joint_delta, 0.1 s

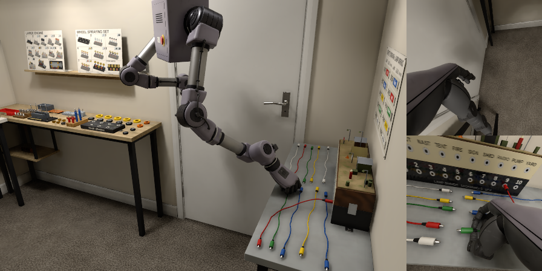R joints -24 17 80 -21 -27 98, 318 -430 -3, 31 26 -91, 47 -88 -9, 0, tips 16 34 107, 22 55 109, 5 43 74, -11 40 65, -27 37 59. L joints -52 2 136 0 -76 0, 91 280 136, -49 3 -87, -87 2 49, 96, tips 15 12 123, 26 -105 124, 5 -106 125, -16 -106 122, -40 -102 103. Torso joints 792. Base. Camera -380 -1298 646, 32 88 -35, 93 -35 -3

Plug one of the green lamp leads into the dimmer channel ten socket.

R498499500502498499499t500504499i500496499m500500498r500500497l500500497 L499501501501500501500t500500500 B500500500
